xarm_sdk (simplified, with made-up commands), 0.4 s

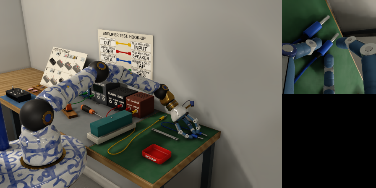R 711 -117 22, 25 -70 -67, -71 -60 36, 29, tips 0 -22 147, 20 11 146, -20 11 147. Base. Camera -94 -905 631, 51 79 -35, 84 -55 -1
arm.set_servo_cartesian([710.8, -117.5, 21.6, 151.7, -40.4, -30.6])
arm.set_gripper_position(173)
arm.move_thumb(0.0, -22.3, 146.7)
arm.move_index(19.5, 11.2, 146.4)
arm.move_middle(-19.7, 11.3, 146.6)
base.move(0.0, 0.0, 0.0)

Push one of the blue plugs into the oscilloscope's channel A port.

arm.set_servo_cartesian([710.4, -117.8, 16.8, 151.5, -40.4, -30.5])
arm.set_gripper_position(116)
arm.move_thumb(0.0, -17.2, 146.5)
arm.move_index(16.1, 9.9, 146.5)
arm.move_middle(-16.1, 9.0, 146.6)
base.move(0.1, -0.1, 0.0)
